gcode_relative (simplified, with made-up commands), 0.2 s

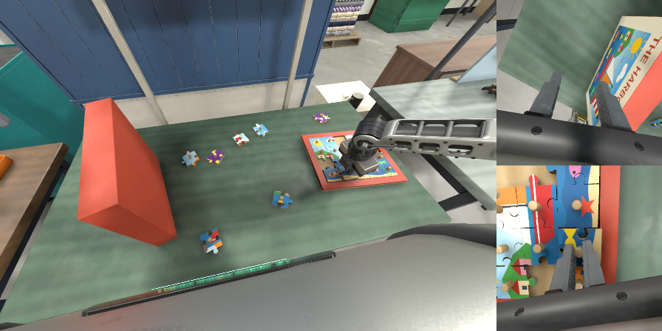R 348 -428 49, 4 -31 -95, -99 -12 0, 10. L 410 399 347, 0 0 -100, 38 -92 0, 44. Base. Head -11 56. Camera 110 -14 543, 55 -11 -83, -19 -98 0

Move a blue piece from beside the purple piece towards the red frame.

T1 G91 G1 X1.8 Y-0.5 Z-6.7 A0.0 B0.0 C0.0 S0.2
